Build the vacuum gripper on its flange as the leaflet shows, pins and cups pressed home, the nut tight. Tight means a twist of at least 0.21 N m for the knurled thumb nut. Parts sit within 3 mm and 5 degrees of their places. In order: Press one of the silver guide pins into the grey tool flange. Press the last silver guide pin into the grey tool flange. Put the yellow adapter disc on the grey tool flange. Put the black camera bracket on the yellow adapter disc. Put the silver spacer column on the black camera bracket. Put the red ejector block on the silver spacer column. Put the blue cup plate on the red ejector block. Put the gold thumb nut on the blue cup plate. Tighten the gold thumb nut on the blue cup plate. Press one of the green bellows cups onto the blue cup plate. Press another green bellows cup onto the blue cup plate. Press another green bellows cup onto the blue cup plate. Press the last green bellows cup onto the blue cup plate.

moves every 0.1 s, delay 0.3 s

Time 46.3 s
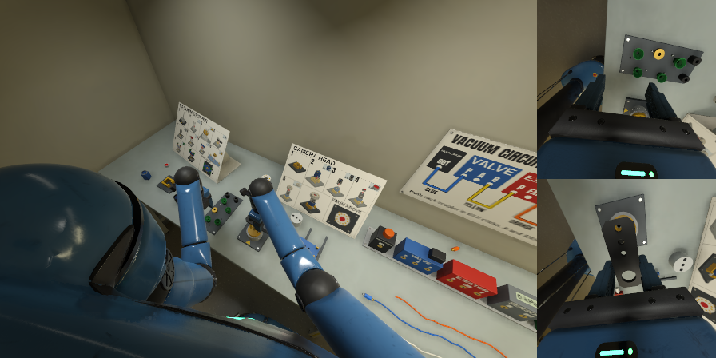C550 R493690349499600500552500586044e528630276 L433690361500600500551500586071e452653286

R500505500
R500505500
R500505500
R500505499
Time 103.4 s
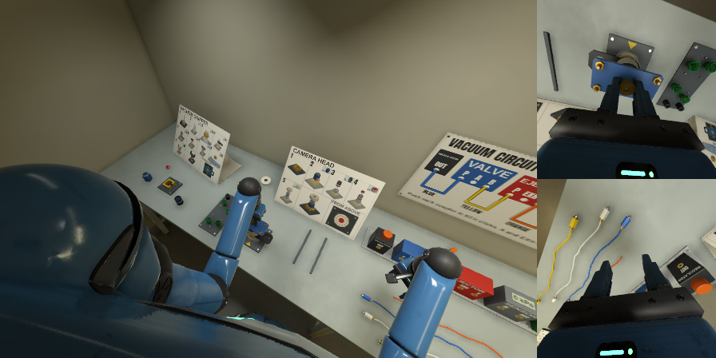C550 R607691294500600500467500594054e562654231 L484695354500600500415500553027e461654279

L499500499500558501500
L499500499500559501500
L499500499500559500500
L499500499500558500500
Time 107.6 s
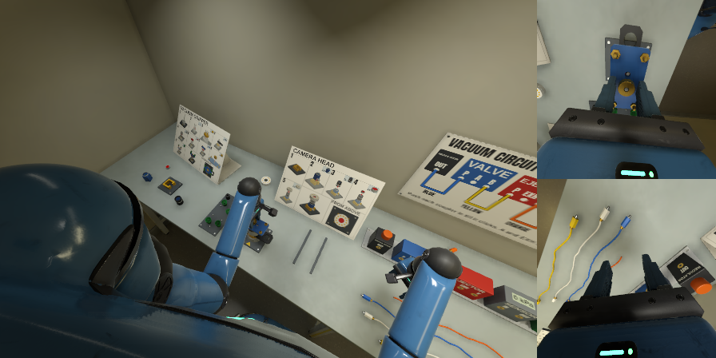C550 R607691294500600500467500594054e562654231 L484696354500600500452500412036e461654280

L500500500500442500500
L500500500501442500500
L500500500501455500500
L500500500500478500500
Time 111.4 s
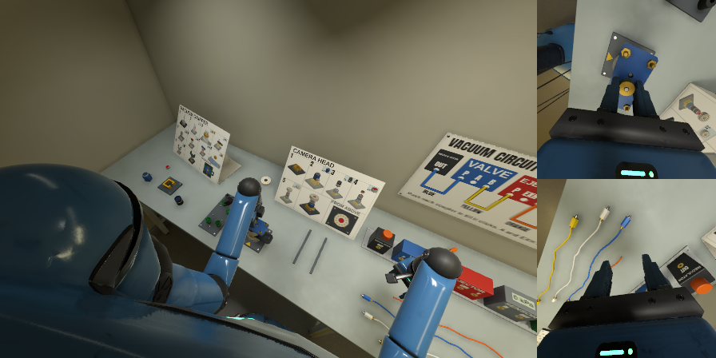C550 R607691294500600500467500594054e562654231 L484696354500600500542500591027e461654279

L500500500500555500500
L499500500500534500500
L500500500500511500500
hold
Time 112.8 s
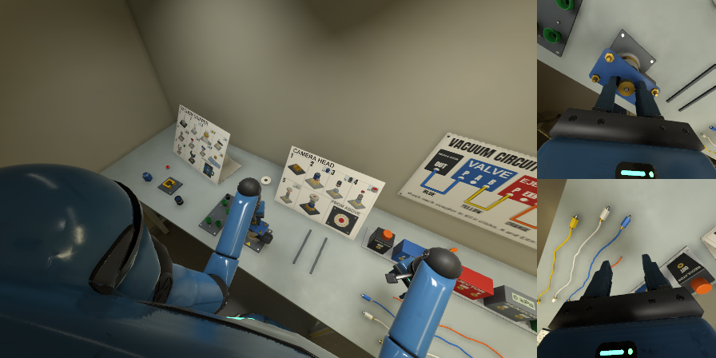C550 R607691294500600500467500594054e562654231 L484696354500600500600500494036e461654279

L500499500500445500500
L500500500500444500500
L500500500500445500500
L500500500500445500500
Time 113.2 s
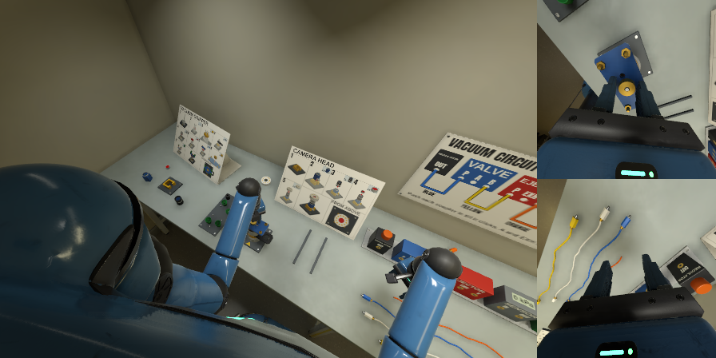C550 R607691294500600500467500594054e562654231 L484696354500600500588500548036e461654279

L500500500500444500500
L500500500500444500500
L500499500500445500500
L500499500500445500500
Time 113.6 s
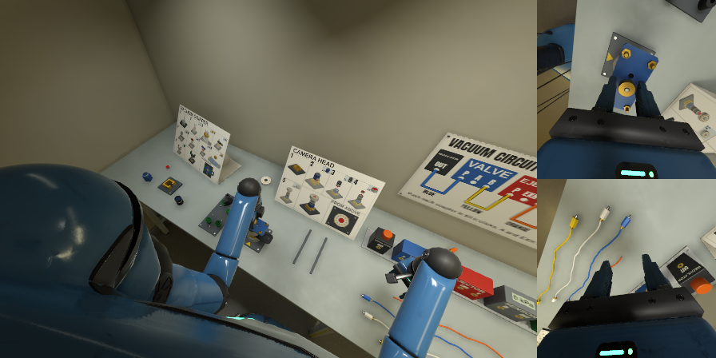C550 R607691294500600500467500594054e562654231 L484696354500600500511500599036e461654279

L500500500500445500500
L500500500500445500500
L500500500500444499500
L500500499500444499500
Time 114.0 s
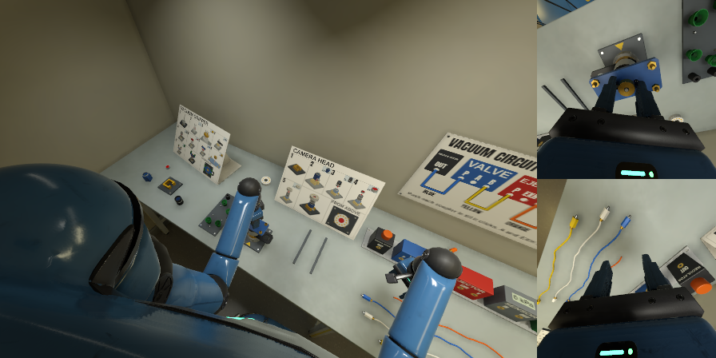C550 R607691294500600500467500594054e562654231 L484696354500600500441500581036e461654279

L500500499500445500500
L500499500500445500500
L500499500500445500500
L500500500500445500500
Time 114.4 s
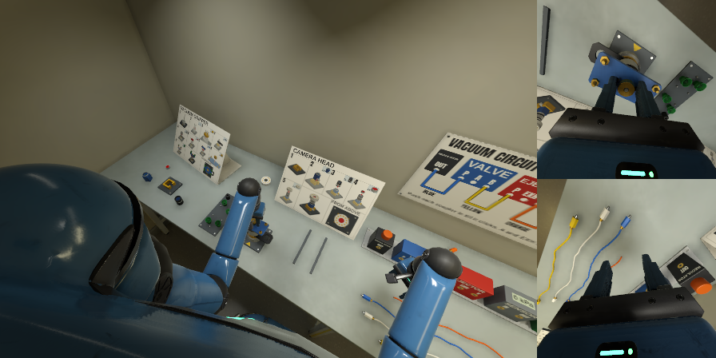C550 R607691294500600500467500594054e562654231 L484696354500600500400500509036e461654279

L500500500500444500500
L500500500500444500500
L500500500500445500500
L500500500500445500500
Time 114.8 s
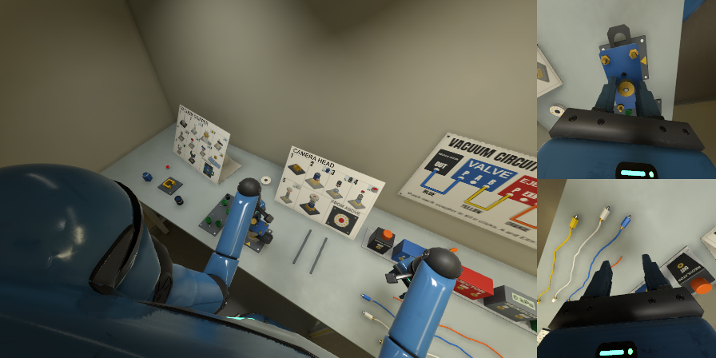C550 R607691294500600500467500594054e562654231 L484696354500600500427500432036e461654279

L500499500500445500500
L500499500500445500500
L500500500501445500500
L500500499501457500500
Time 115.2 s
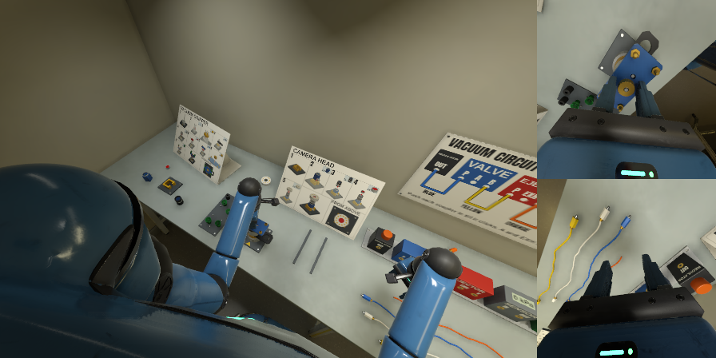C550 R607691294500600500467500594054e562654231 L484696354500600500503500400036e461654280

L500500499500480500500
L500500500500495500500
hold
hold
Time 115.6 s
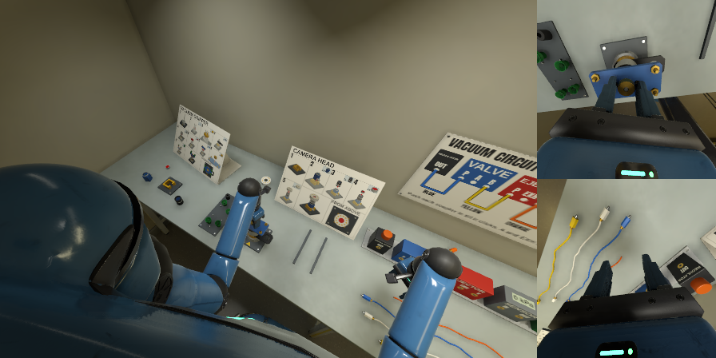C550 R607691294500600500467500594054e562654231 L484696354500600500566500425036e461654279

L499499500500500500464
hold
hold
hold
L500500500
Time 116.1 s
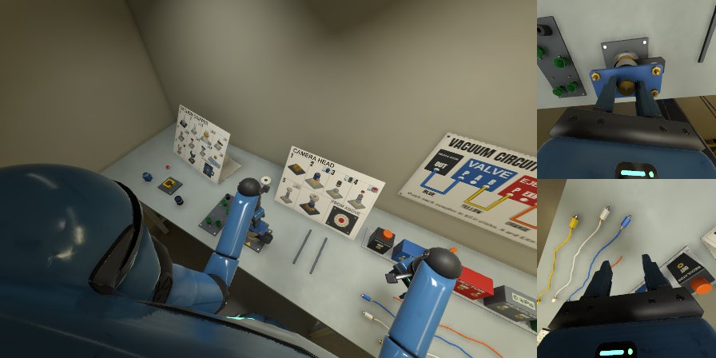C550 R607691294500600500467500594054e562654231 L484696354500600500568500426033e461654279

hold
L500500500500513500500
L500500500500535500500
L500500500500549500500
L500500500500553500500
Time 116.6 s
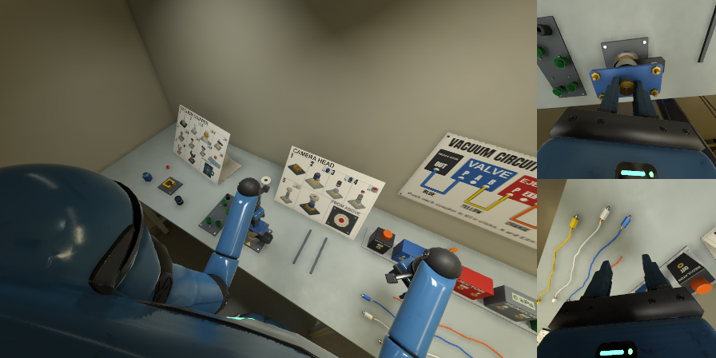C550 R607691294500600500467500594054e562654231 L484696354500600500568500426027e461654279

L500500499500554500500
L500500499500554500500
L500500499500554500500
L500500499500554500500
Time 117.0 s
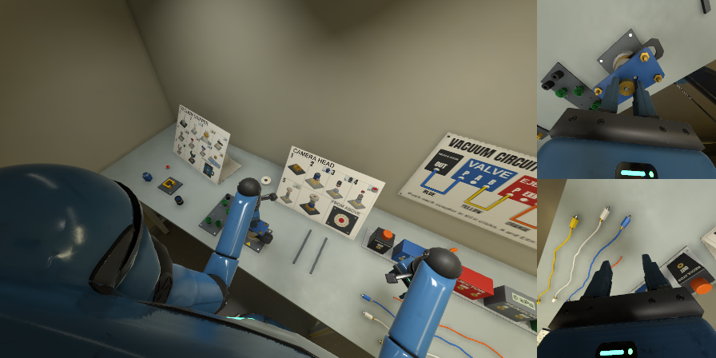C550 R607691294500600500467500594054e562654231 L484696354500600500498500400027e461654279

L500500499500554500500
L500500499500554500500
L500500499500554500500
L500500499500554500500
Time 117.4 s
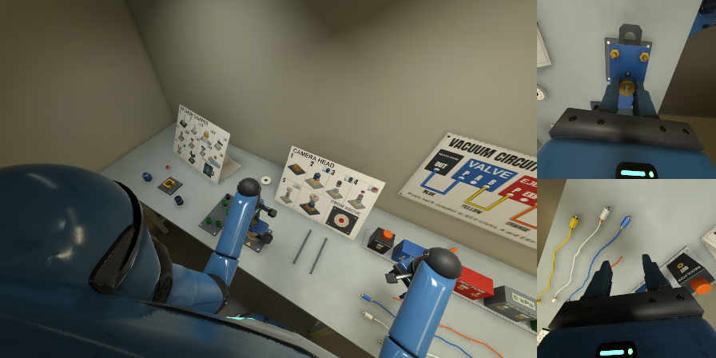C550 R607691294500600500467500594054e562654231 L484696354500600500426500433027e461654279

L500500499500554500500
L499500499500554500500
L499500499500553500500
L499500499500553500500
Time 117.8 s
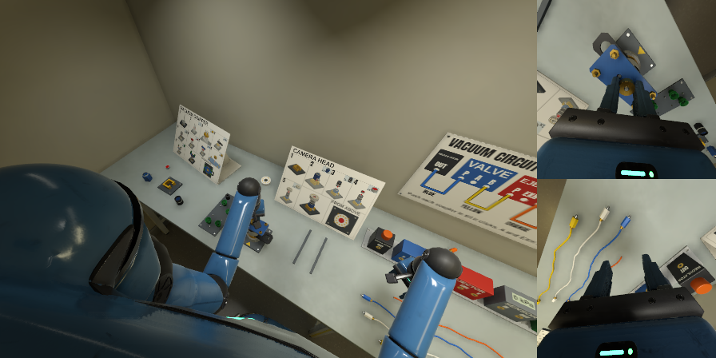C550 R607691294500600500467500594054e562654231 L484696354500600500400500510027e461654279

L499500499500554500500
L499500499500554500500
L499500499500554500500
L499500499500554500500
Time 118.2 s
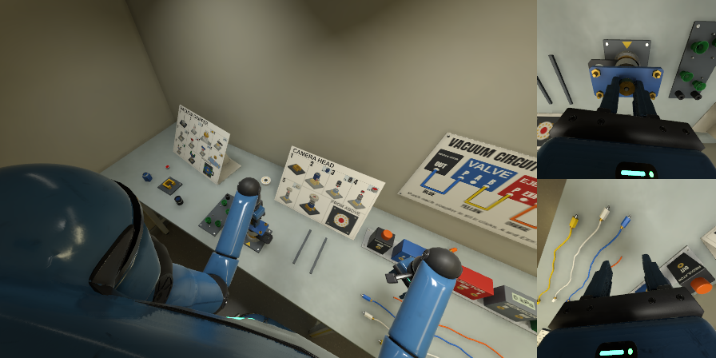C550 R607691294500600500467500594054e562654231 L484696354500600500431500572027e461654280

L499500499500554500500
L499500500500554500500
L499500500500554500500
L499500500500554500500
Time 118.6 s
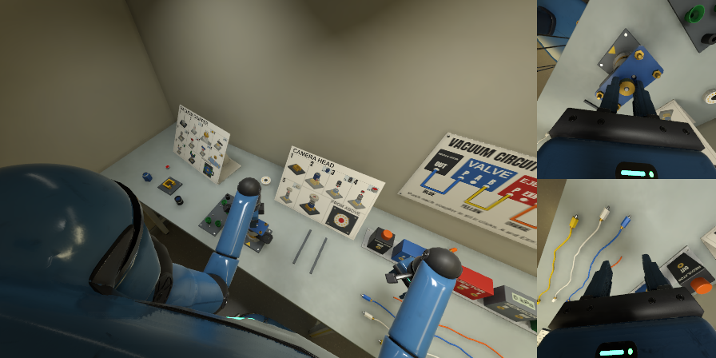C550 R607691294500600500467500594054e562654231 L484696354500600500517500599027e461654280

L499500500500551500500
L499500500500547500500
L499500500500539500500
L500500500500529500500
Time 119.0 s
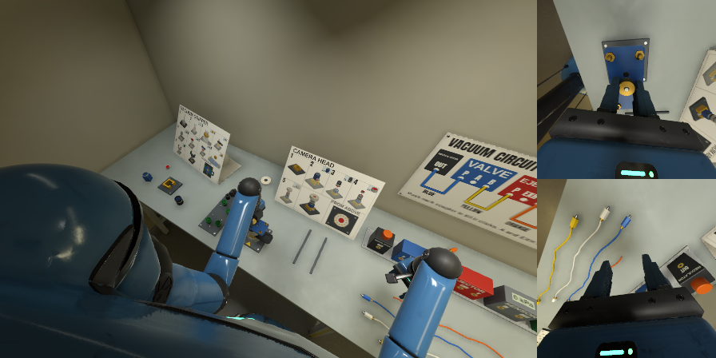C550 R607691294500600500467500594054e562654231 L484696354500600500577500563027e461654280

L500500499500520500500
L500500499500514500500
L499500499500510500500
L499500500500507500500
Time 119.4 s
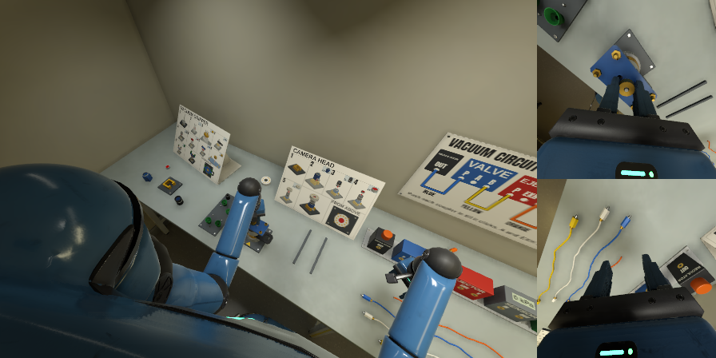C550 R607691294500600500467500594054e562654231 L484696354500600500600500508027e461654280

hold
hold
L500500500500502500514
L500500500500502500513
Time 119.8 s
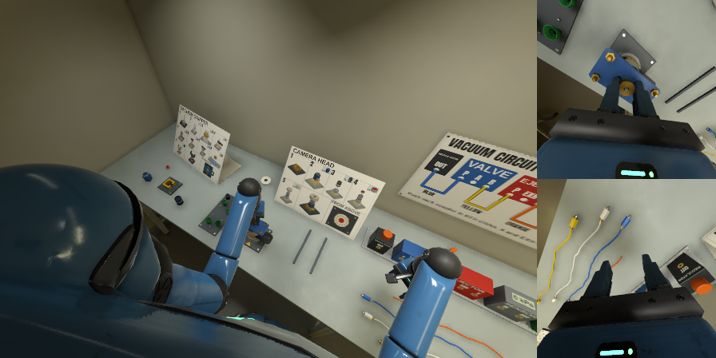C550 R607691294500600500467500594054e562654231 L484696354500600500600500496027e461654279

hold
hold
hold
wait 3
L500499500
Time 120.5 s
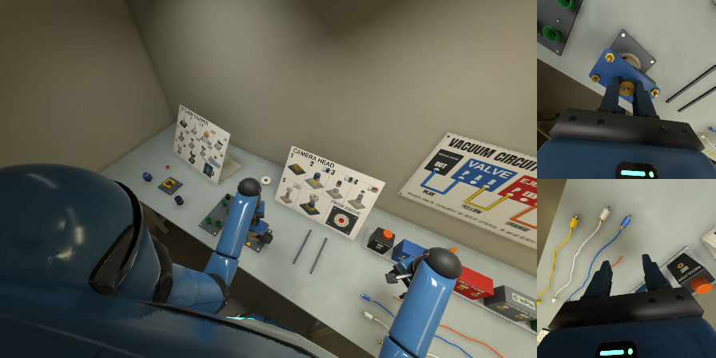C550 R607691294500600500467500594054e562654231 L484696354500600500600500496026e461654280

L499492500500500500500
L498485500500497500500
L491482502500486500500
L484483504500474500500
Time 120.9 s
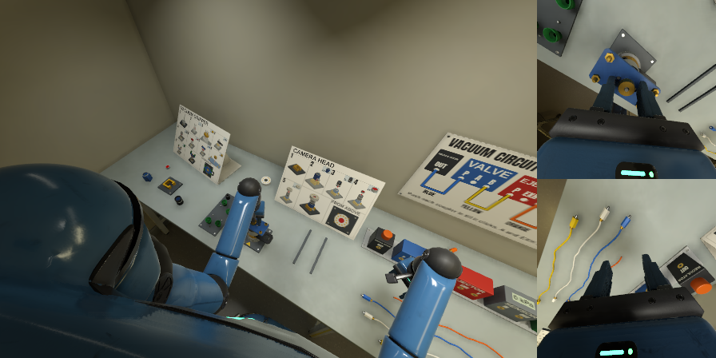C550 R607691294500600500467500594054e562654231 L484696354500600500600500495039e461654279

L478490506500464500500
L474498507500459500500
L474504507500457500500
L475507507500456500500
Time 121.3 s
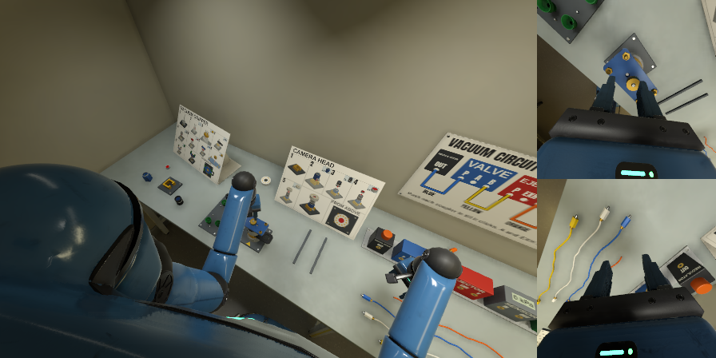C550 R607691294500600500467500594054e562654231 L479688356500600500597500523039e461654281

L477511507500456501500
L478514506500456501500
L479516506500457500500
L479517505500457500500
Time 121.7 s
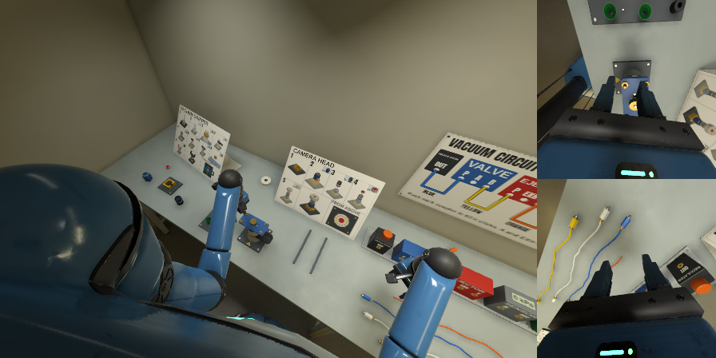C550 R607691294500600500467500594054e562654231 L466691359500600500555500583039e459654282

L479517506500456500500
L479517506500456500500
L479517506500457501500
L480517505500457501500
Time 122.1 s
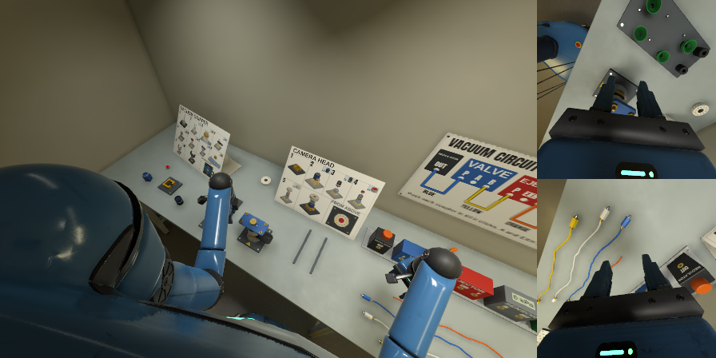C550 R607691294500600500467500594054e562654231 L458698361500600500500500600039e457654283

L480518505500456500500
L480518505501457500500
L481515505501461501500
L483513505500466501500
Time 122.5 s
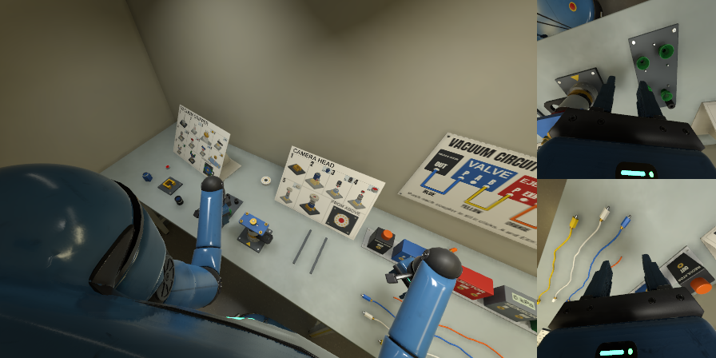C550 R607691294500600500467500594054e562654231 L449706364500600500438501578039e456653284

L489513503500477500500
L494512501500487500500
L498507500
L500502500
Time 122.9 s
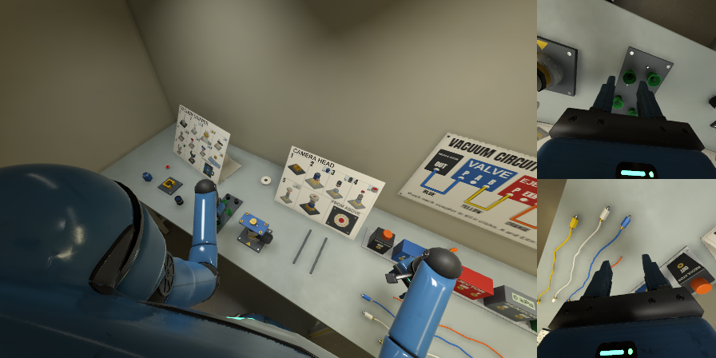C550 R607691294500600500467500594054e562654231 L441713366500600500406500534039e454653287

hold
hold
hold
L500504500
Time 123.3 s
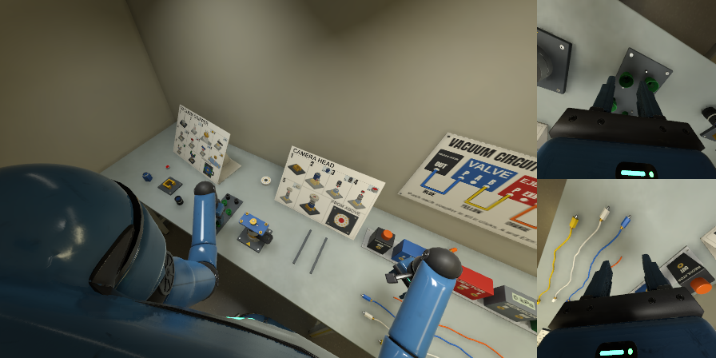C550 R607691294500600500467500594054e562654231 L440716366500600500404500527039e454653287

L500509500
L500514500
L500517500
L500513500
L500508500
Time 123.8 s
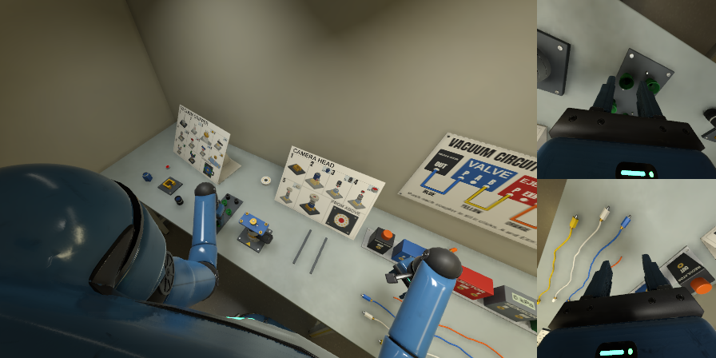C550 R607691294500600500467500594054e562654231 L440718366500600500404500527039e454652288

L500505500
L500503500
hold
hold
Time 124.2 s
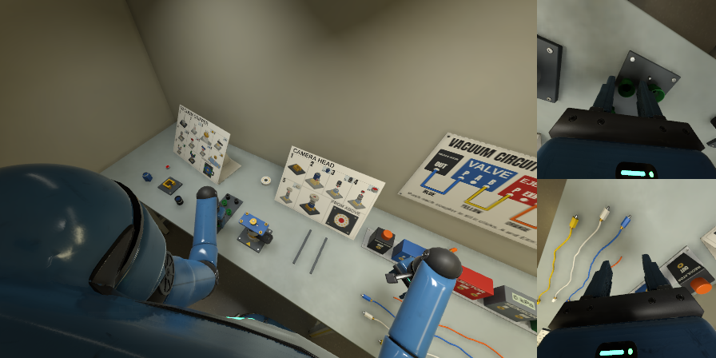C550 R607691294500600500467500594054e562654231 L440724366500600500404500527039e454652288

hold
L500499500500499500461
hold
L500500500
hold
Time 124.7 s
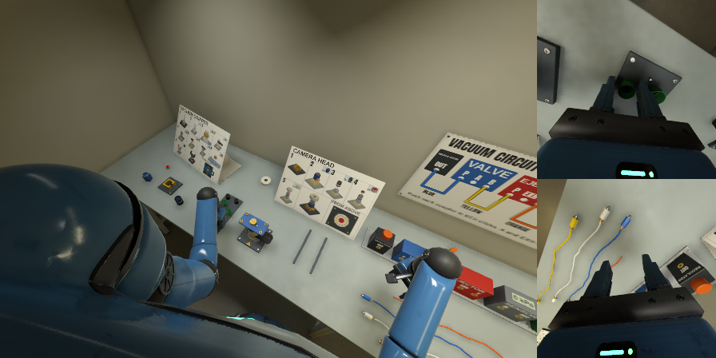C550 R607691294500600500467500594054e562654231 L440724366500600500404500527039e453652288

hold
hold
L500496500
L500488500
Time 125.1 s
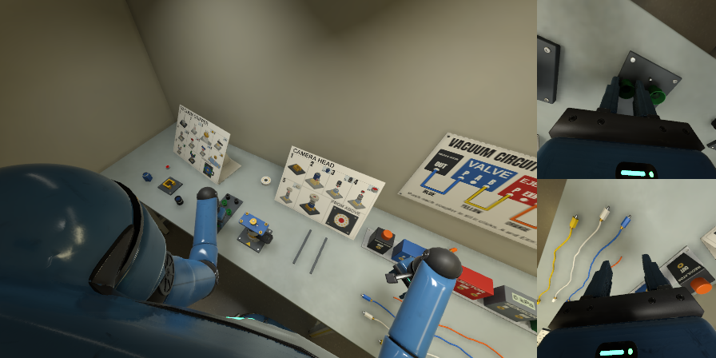C550 R607691294500600500467500594054e562654231 L440724366500600500403500526027e453652289

L503477499500502500500
L509464497500504500500
L519457495500507500500
L531456492500511500500
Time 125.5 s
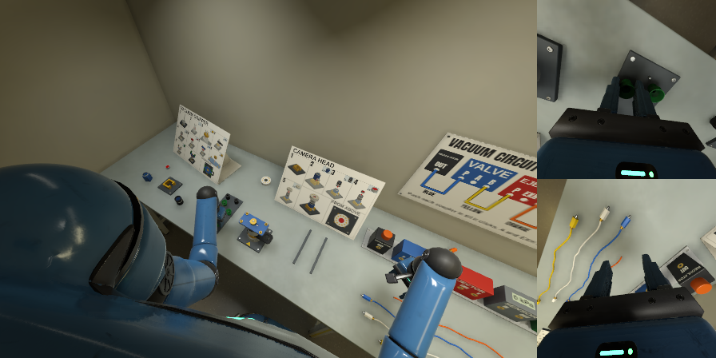C550 R607691294500600500467500594054e562654231 L440722366500600500403500526027e454652288

L540458490499514500500
L544459489499515499500
L546462489501515499500
L548465489503516499500
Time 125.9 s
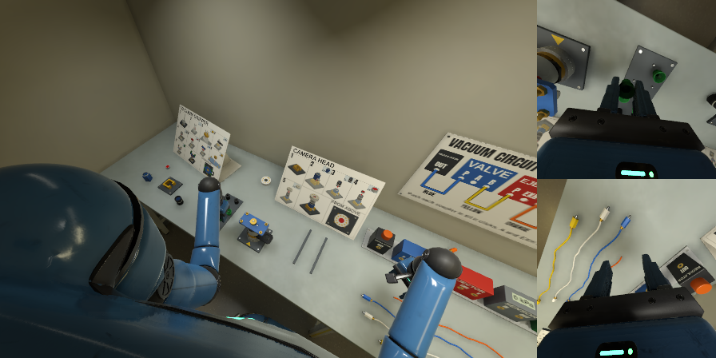C550 R607691294500600500467500594054e562654231 L451702364499600501408499539027e457653284

L552473488504517499500
L556483487504517499500
L555493487502515499500
L550501487499513499500
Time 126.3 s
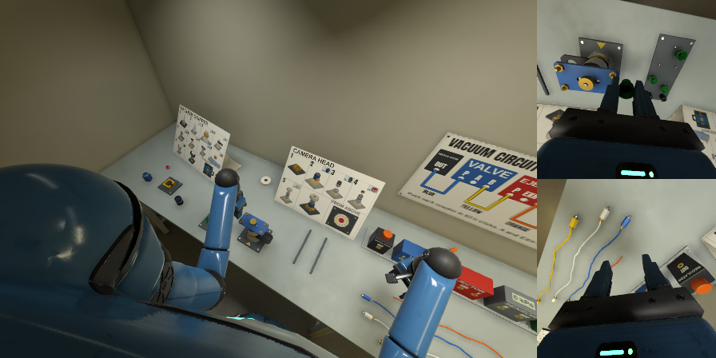C550 R607691294500600500467500594054e562654231 L469688360500600503418498557027e459654282

L537508490496510500500
L519513495495505501500
L506513498496502501500
L501509499498501501500
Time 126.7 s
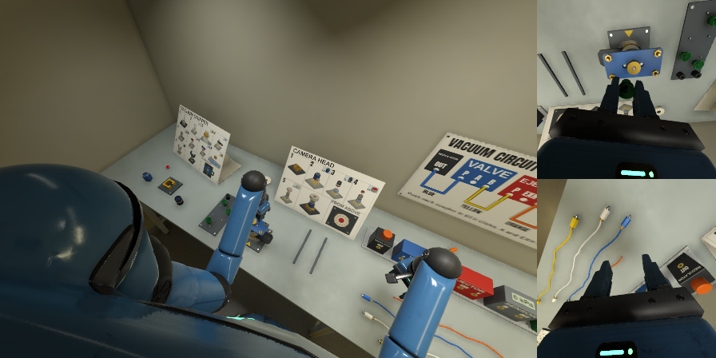C550 R607691294500600500467500594054e562654231 L492683354502600506433496574027e463654282

L500505499
L500503499
hold
L500501500
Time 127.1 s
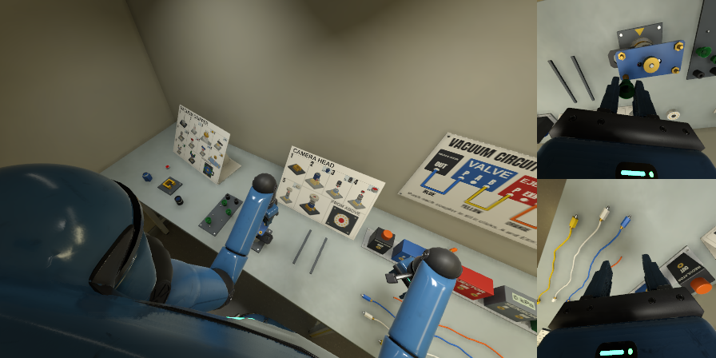C550 R607691294500600500467500594054e562654231 L497688353500600500437500578027e465653283

hold
hold
hold
L500503499
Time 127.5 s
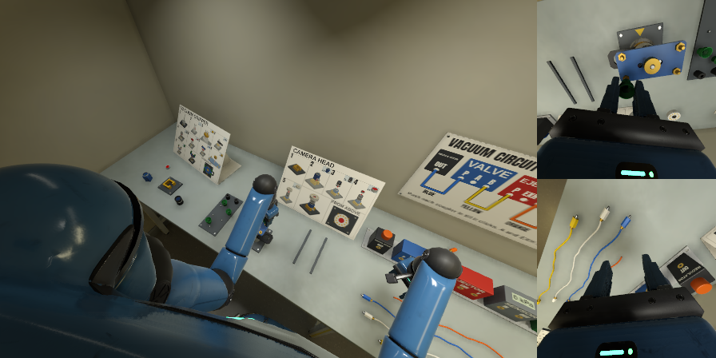C550 R607691294500600500467500594054e562654231 L497689353500600501437499578027e465653283

L500505499
L500506499501500501500
L500505500
L500506500
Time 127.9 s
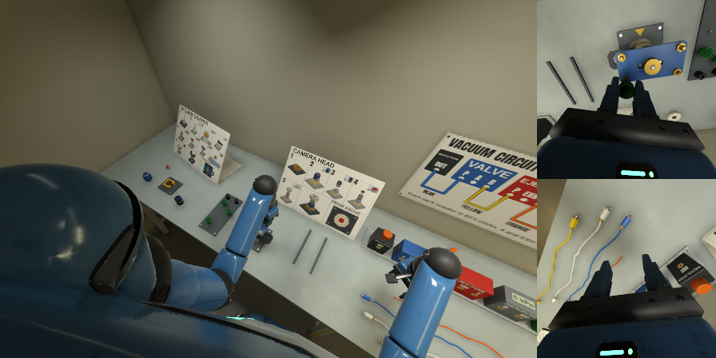C550 R607691294500600500467500594054e562654231 L497691353500600500437500578027e465653283

L500507500
L500507500
L500509500
hold
